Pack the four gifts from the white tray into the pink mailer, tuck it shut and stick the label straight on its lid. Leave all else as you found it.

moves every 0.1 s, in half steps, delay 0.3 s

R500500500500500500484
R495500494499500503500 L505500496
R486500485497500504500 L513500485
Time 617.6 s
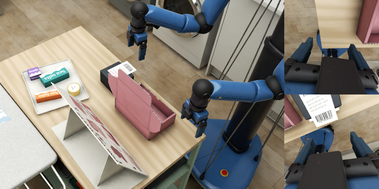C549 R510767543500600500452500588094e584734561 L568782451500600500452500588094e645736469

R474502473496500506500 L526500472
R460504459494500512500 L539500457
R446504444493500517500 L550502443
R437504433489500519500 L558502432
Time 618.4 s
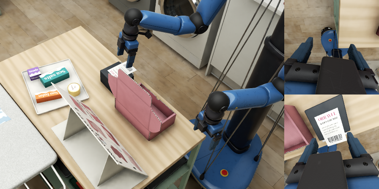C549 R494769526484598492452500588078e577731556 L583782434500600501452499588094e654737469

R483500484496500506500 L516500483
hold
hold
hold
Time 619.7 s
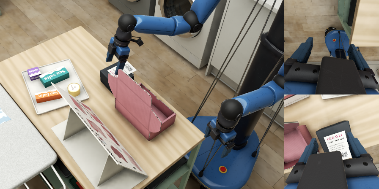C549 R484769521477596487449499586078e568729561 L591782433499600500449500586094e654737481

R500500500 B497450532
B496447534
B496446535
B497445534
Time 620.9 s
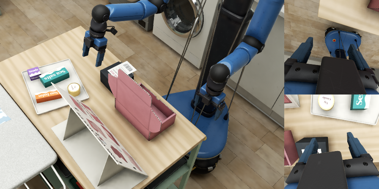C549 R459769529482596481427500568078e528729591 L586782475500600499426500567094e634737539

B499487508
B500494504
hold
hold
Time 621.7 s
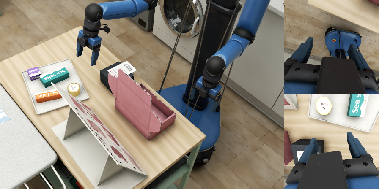C549 R454769529483596480423499564078e522729594 L585782482500600500423500563094e630737547

hold
hold
R498484492498502501500 L513500498
R493466486497504504500 L523500498
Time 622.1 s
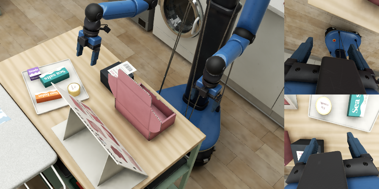C549 R454769530483596480423500564078e522729594 L584782483500600499423500563094e630737547

R489442477495506504500 L526500499
R487422468494510505500 L524500500
R481406460491512509500 L515500499
R479400457491512509500
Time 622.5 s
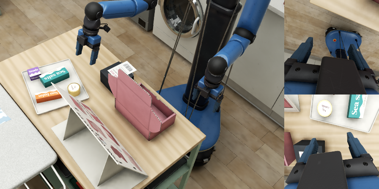C549 R453764527481596479424499565078e520728592 L588782482500600499423500563094e631738549

R482402458493512508500
R485414463493512508500 L500500500
R487436473494508505500
R492460484495504503500
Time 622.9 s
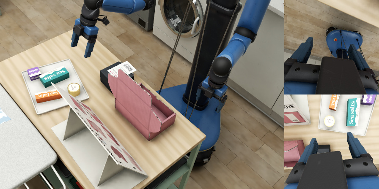C549 R449743518473593475431500572078e514722583 L590782482500600499423500563094e632738550

R497480493
hold
hold
hold
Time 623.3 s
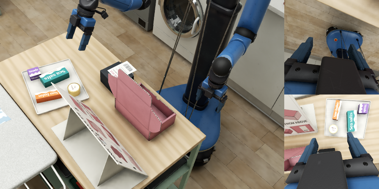C549 R447731513468591472435500576078e512719579 L590783482500600499423500563094e632738550

R500502500 L500502500
R500510500e500510500 L500510500e500510500
R501522502e499524498 L500522500e500524500
R499532503e499534498 L500532500e500536500
R498540501e500540500 L500540500e501540502
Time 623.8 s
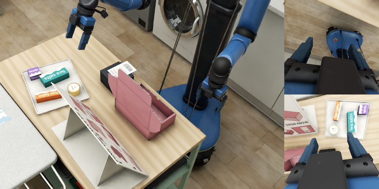C549 R447731513468591472435501576078e512719579 L590783482500600499423500563094e632738550

R499550498e503542501 L500548500e501540502
R502548499e503542501 L500548500e501540502
R500540500e502540499 L500542500e501540502
R501538502e500540500 L501538502e501540502
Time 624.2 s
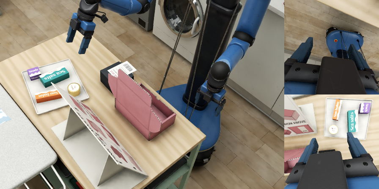C549 R447739513468591472435500576078e512728580 L590791482500600499423500563094e632747550

R501538502e502540499 L501538502e501540502
R500540500e502540499 L500540500e500540500
R500538500e499538498 L500538500e500540500
R500538500e499538498 L500538500e500540500
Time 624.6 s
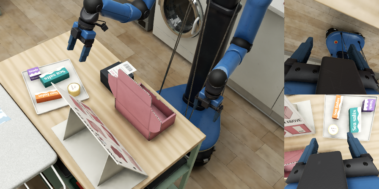C549 R447749513468591472435500576078e512737580 L590801482500600499423500563094e632756550

R500538500e502540499 L500540500e500540500
R500538500e502540499 L500540500e500540500
R501538502e501540497 L500538500e500540500
R501538502e502540499 L500538500e500540500
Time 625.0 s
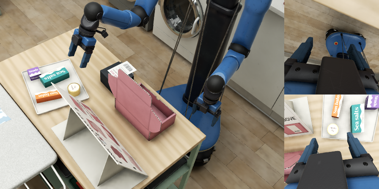C549 R447758513468591472435500576078e512746580 L590810482500600499423500563094e632765550

R500540500e502540499 L500538500e500540500
R500538500e501538497 L500538500e500540500
R500538500e499538498 L500538500e500540500
R500534500e499538498 L500534500e500540500
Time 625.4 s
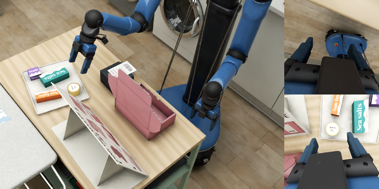C549 R447767513468591472435500576078e512755580 L590819482500600499423500563094e632774550

R500526500e497536495 L500526500e500540500
R500516500e498522496 L502516499e500526500
hold
hold
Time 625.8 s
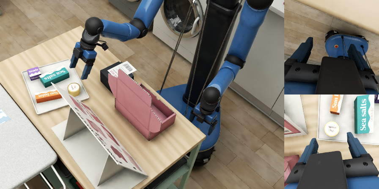C549 R447775513468591472435500576078e512764579 L590827482500600499423500563094e632783550

hold
hold
hold
R496514497
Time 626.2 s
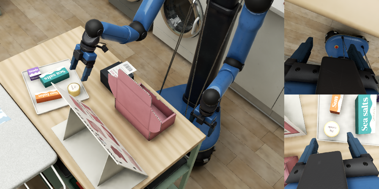C549 R447777513468591472435500576078e512765579 L590829482500600499423500563094e631784550

R492532493501502502500
R486550489
R482560486
R482558486
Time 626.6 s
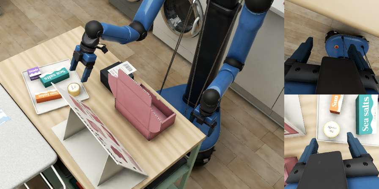C549 R446780512468591473435500576078e512765580 L590829482500600499423500563094e631784550

R485550487500500500500
R486538489
R489528492500500500473
R496516495
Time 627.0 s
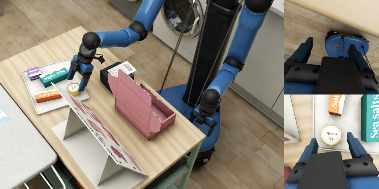C549 R442793509468591473435500576078e512765580 L590829482500600499423500563094e631784550

R499504498
R500500500
hold
hold
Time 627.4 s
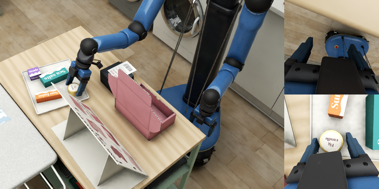C549 R440797507468591473435500576058e512765580 L590829482500600499423500563094e631784550

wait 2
R500486500500500500490
R502466499
R509442500498500501500
R524428504496500502500
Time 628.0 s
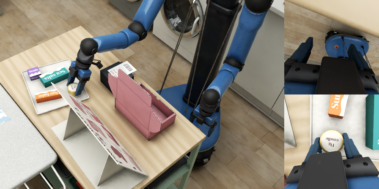C549 R440796508468591473435500576056e512765579 L590829482500600499423500563094e631784550

R553430508494500501500
R579440513491500500500
R595450517487498500500
R603458520486498498500
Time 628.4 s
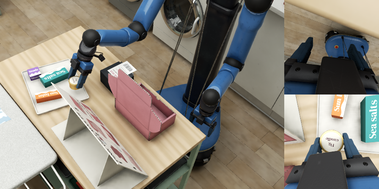C549 R446782508467590470435501576056e513765579 L590829482500600499423500563094e631784550

R606466513485498496500
R608474504483500497500
R608486488483506497500
R606496471486510498500
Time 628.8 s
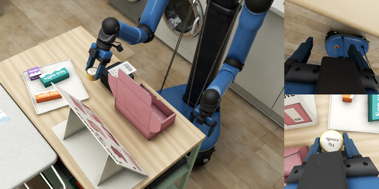C549 R468772512468586460435510575056e524772585 L590829482500600499423500563094e631784550

R604504459488510499500
R598510451491510500500
R594514446497508499500
R592516443504504498500
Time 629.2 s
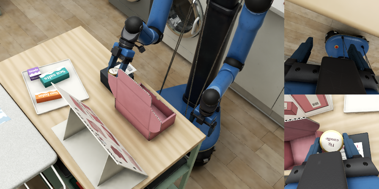C549 R492770506466581453440519577056e535777588 L590829482500600499423500563094e631784550

R590516439511500499500
R586516439520494499500
R580514444524488500500
R570512451526486499500
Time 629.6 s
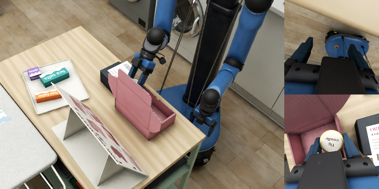C549 R513774494464583457443517580056e543775581 L590829482500600499423500563094e631784550

R549508463521488499500
R531504476515492499500
R515502490 L499498503
hold
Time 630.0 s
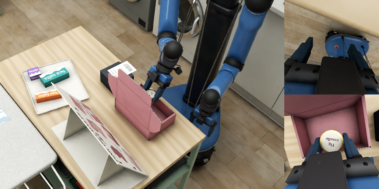C549 R528777482467590470436502577056e548767568 L590829482500600499423500563094e631784550

hold
L500500500
R500502500500498500500
R499516498
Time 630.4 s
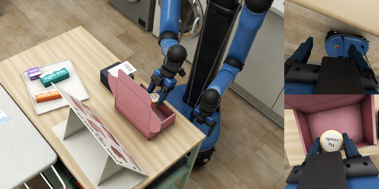C549 R530777481468591472435500576056e549766566 L590829482500600499423500563094e632784550

R497532499
R498548501
R497558499
R496558497
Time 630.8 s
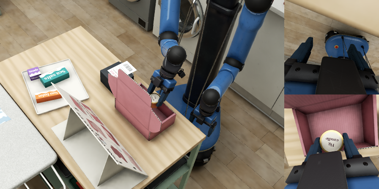C549 R529781481468591472434500575056e549767567 L590829482500600499423500563094e632784550

R497552499
R498538501
R498524501500500500510
R500512500500500500506
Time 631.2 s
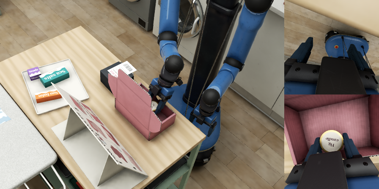C549 R529794480468591472434500575056e549769571 L590829482500600499423500563094e632784550

R500504500
hold
hold
hold
